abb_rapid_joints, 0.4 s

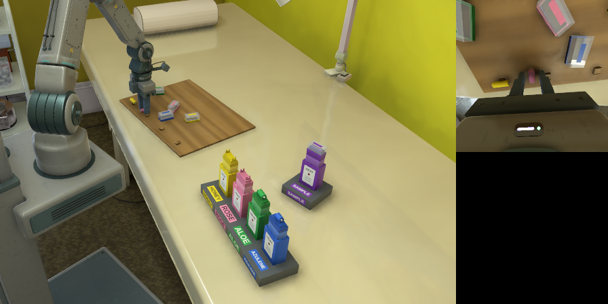R joints -40 35 -20 120 24 29 12, 458 168 23, 0 0 -100, -19 -98 0, 30. Torso joints 514. Base. Camera -377 -1025 886, 59 55 -59, 70 -71 4
MoveAbsJ [-39.6,35.0,-20.2,119.8,24.1,29.1,12.4], vmax, fine, tool0;
g_MoveTo 29.8;
Set_torso [514.0];
Set_base [0.0,0.0,0.0];

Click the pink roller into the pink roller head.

MoveAbsJ [-39.6,35.0,-20.2,119.8,24.1,29.1,12.5], vmax, fine, tool0;
g_MoveTo 7.8;
